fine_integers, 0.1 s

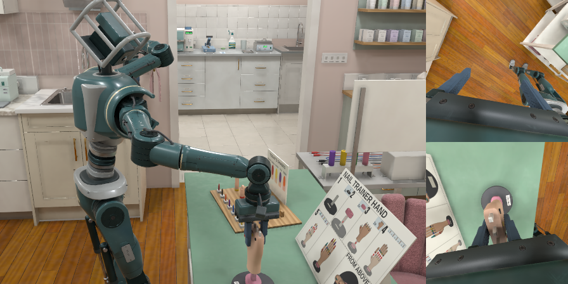R 208 -725 166, 0 0 -100, -96 28 0, 30. L 294 494 377, 0 0 -100, 0 -100 0, 110. Base. Camera -385 -1530 801, 46 82 -33, 87 -49 1
20769,-72495,16591,-18867,25109,18,3037,29407,49420,37651,-31407,16,1,11000,0,0,0

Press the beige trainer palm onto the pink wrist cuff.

20752,-72504,16085,-18957,25048,9,31,29409,49433,37643,-31408,15,1,11000,-13,-22,-1
